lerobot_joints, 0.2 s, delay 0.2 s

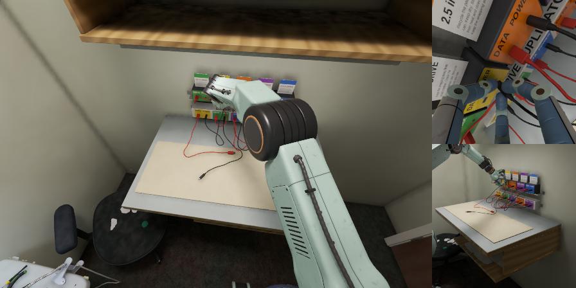R joints -26 53 58 -46 33 -118, 757 279 1026, 70 -6 -72, -71 4 -70, 11, tips 0 -19 147, 9 -1 143, -11 2 145. Torso joints 306. Base. Head 8 50. Camera 45 221 1555, 64 9 -76, 14 -99 0
{"j1.pos": -26.5, "j2.pos": 52.9, "j3.pos": 57.7, "j4.pos": -46.4, "j5.pos": 32.6, "j6.pos": -118.2, "grip.pos": 8, "thumb_x.pos": 0.0, "thumb_y.pos": -19.3, "thumb_z.pos": 147.0, "index_x.pos": 9.5, "index_y.pos": -0.5, "index_z.pos": 142.9, "middle_x.pos": -11.1, "middle_y.pos": 2.0, "middle_z.pos": 144.6, "t1.pos": 306.1, "forward.pos": 0.0, "left.pos": 0.0, "turn_left.pos": 0.0, "pan.pos": 8.1, "tilt.pos": 49.9}

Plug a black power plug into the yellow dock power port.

{"j1.pos": -26.2, "j2.pos": 54.3, "j3.pos": 55.3, "j4.pos": -45.0, "j5.pos": 33.2, "j6.pos": -119.9, "grip.pos": 6, "thumb_x.pos": 0.0, "thumb_y.pos": -19.3, "thumb_z.pos": 147.0, "index_x.pos": -7.8, "index_y.pos": -1.6, "index_z.pos": 133.5, "middle_x.pos": 8.4, "middle_y.pos": -2.6, "middle_z.pos": 133.0, "t1.pos": 306.2, "forward.pos": 0.1, "left.pos": 0.2, "turn_left.pos": 0.0, "pan.pos": 8.1, "tilt.pos": 49.9}
